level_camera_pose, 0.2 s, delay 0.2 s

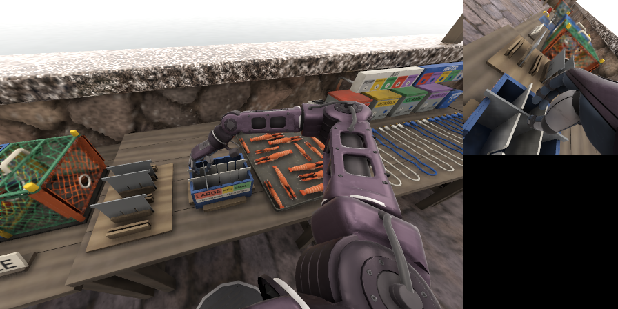R -102 409 347, -8 100 -4, -98 -8 -16, 16, tips 12 25 105, 20 54 105, 6 54 105, -8 34 55, -18 33 50. Base. Head -31 44. Camera 528, 0 69 72, 100 0 0
R474602337492600496402492484016t500500500i500500500m500500500r500500500l500500500 B500500500 E500500

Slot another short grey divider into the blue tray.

R459597329494600498403495523017
